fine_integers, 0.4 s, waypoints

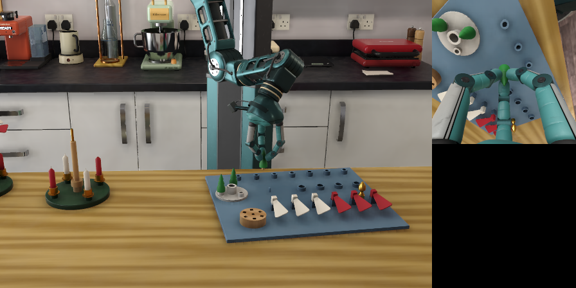R 215 380 98, 0 0 -100, -98 19 0, 9, tips 0 -12 152, 11 6 152, -11 6 152. Base. Camera 1216 1168 600, -68 -65 -35, -69 72 1
21461,38038,9831,19929,-24281,-68,874,0,-1228,15222,1118,646,15213,-1110,641,15220,0,0,0

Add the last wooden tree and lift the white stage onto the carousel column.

31616,39175,9364,17177,-26338,-48,0,0,-1014,15136,768,432,15051,-756,425,15056,0,-1,-1
